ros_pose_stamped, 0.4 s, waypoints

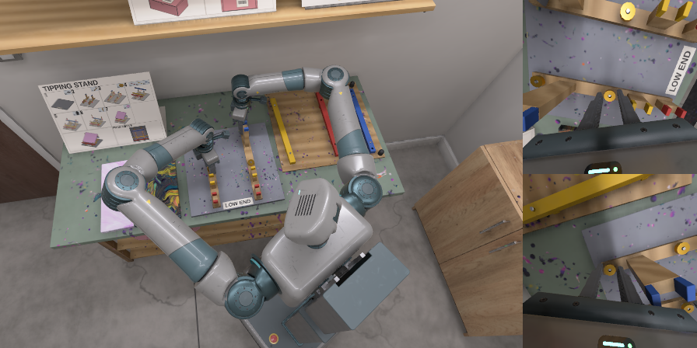R 646 -203 52, 0 0 -100, -60 80 0, 35. L 573 26 54, 0 0 -100, -99 13 0, 35. Base. Camera -43 283 1228, 35 -30 -89, -63 -77 1
right_pose: {position: {x: 0.6457, y: -0.2031, z: 0.0521}, orientation: {x: 0.319, y: -0.948, z: -0.002, w: 0.001}}
right_gripper: {position: 0.0348}
left_pose: {position: {x: 0.5726, y: 0.0257, z: 0.0538}, orientation: {x: -0.659, y: 0.753, z: 0.001, w: 0.001}}
left_gripper: {position: 0.0348}
base: {forward: 0.0000, left: 0.0000, turn_left: 0.000}

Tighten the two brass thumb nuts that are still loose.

right_pose: {position: {x: 0.6458, y: -0.2025, z: 0.0522}, orientation: {x: 0.333, y: -0.943, z: -0.002, w: 0.002}}
left_pose: {position: {x: 0.5730, y: 0.0259, z: 0.0541}, orientation: {x: -0.668, y: 0.744, z: 0.002, w: -0.001}}
base: {forward: 0.0002, left: 0.0003, turn_left: 0.000}
